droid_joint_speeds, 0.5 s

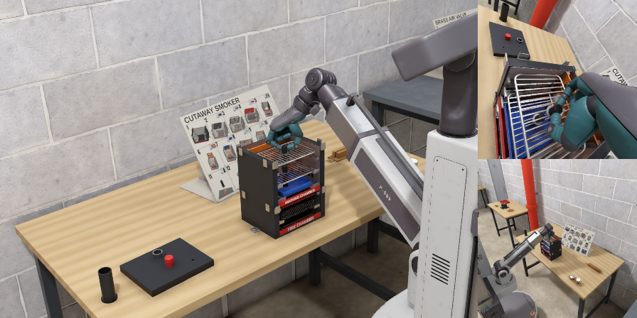R joints 10 119 110 28 -96 -45, 623 0 227, -3 -2 -100, 71 70 -3, 0, tips 17 34 105, 20 60 105, 7 33 70, -8 29 64, -17 31 56. Torso joints 448. Base. Camera -634 1067 959, 74 -53 -41, -60 -80 -6

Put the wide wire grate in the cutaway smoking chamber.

[0.00, -0.05, -0.028, 0.01, 0.08, -0.05, 1.00, 0.000, 0.000, 0.000, 0.000, 0.000, 0.000, 0.000, 0.000, 0.000, 0.000, 0.000, 0.000, 0.000, 0.000, 0.000, 0.000, 0.000, 0.000, 0.000]
